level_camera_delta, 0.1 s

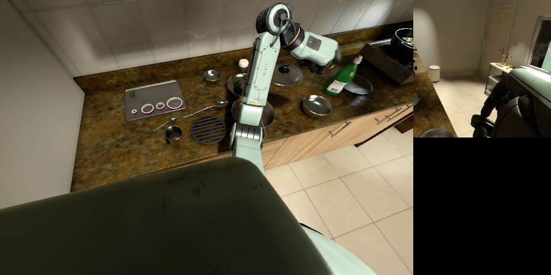R 396 358 527, 47 84 27, 81 -28 -52, 9, tips 23 36 129, 24 75 131, 9 54 76, -13 52 67. Base. Head 76 58. Camera 1526, 0 85 53, 100 0 0

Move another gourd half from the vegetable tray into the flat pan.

R499500501500500500491t500505497i501495498m500500500r500499500 B498500482
